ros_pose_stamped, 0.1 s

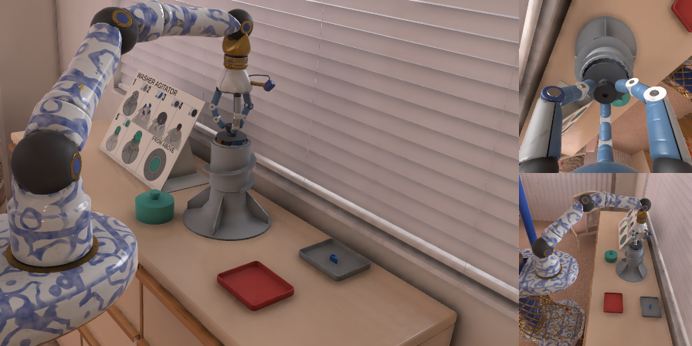R 604 204 272, 0 0 -100, -99 -10 0, 34, tips 0 -24 146, 21 12 147, -22 13 146. Base. Camera -245 -929 741, 59 71 -39, 78 -62 7
pose: {position: {x: 0.6036, y: 0.2043, z: 0.2717}, orientation: {x: -0.742, y: 0.670, z: 0.000, w: 0.002}}
gripper: {position: 0.0336}
thumb: {thumb_x: 0.0000, thumb_y: -0.0245, thumb_z: 0.1465}
index: {index_x: 0.0212, index_y: 0.0124, index_z: 0.1467}
middle: {middle_x: -0.0220, middle_y: 0.0125, middle_z: 0.1464}
base: {forward: 0.0000, left: 0.0000, turn_left: 0.000}

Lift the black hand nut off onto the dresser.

pose: {position: {x: 0.6035, y: 0.2036, z: 0.2714}, orientation: {x: -0.742, y: 0.670, z: 0.000, w: 0.002}}
gripper: {position: 0.0269}
thumb: {thumb_x: 0.0000, thumb_y: -0.0247, thumb_z: 0.1471}
index: {index_x: 0.0162, index_y: 0.0091, index_z: 0.1467}
middle: {middle_x: -0.0176, middle_y: 0.0103, middle_z: 0.1463}
base: {forward: 0.0001, left: 0.0000, turn_left: 0.000}
